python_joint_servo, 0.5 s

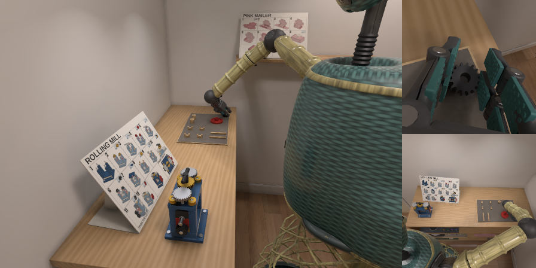R joints 119 38 19 89 82 77 141, 761 -613 41, -11 -74 -66, -99 14 0, 32. Torso joints 656. Base. Camera 51 771 624, 50 -75 -44, -83 -55 -1
arm.servo_j([2.083, 0.668, 0.326, 1.553, 1.439, 1.337, 2.467])
arm.gripper.move(0.032)
torso.move(0.656)
base.move(0.000, 0.000, 0.000)

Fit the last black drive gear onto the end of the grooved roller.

arm.servo_j([2.085, 0.670, 0.325, 1.556, 1.438, 1.337, 2.467])
arm.gripper.move(0.023)
